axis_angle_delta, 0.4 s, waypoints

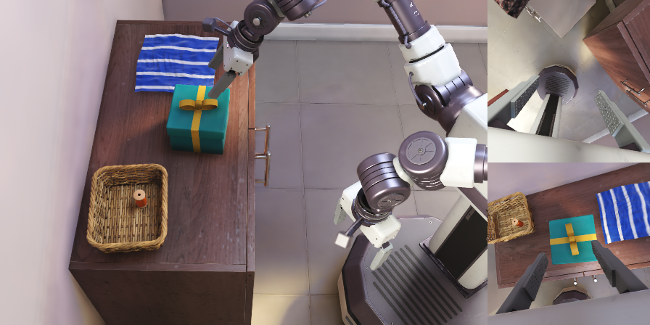R 482 -531 1010, 43 -25 -87, -51 -86 -1, 80. L 443 -43 985, 0 0 -100, 0 -100 0, 104. Camera 883 216 1975, -30 -45 -84, -84 54 1

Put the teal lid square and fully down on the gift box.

right position: -0.1 0.1 0.2; rotation: 0.29 0.95 0.07 0.2
left position: 0.1 -0.1 0.0; rotation: -0.63 -0.77 0.01 0.1
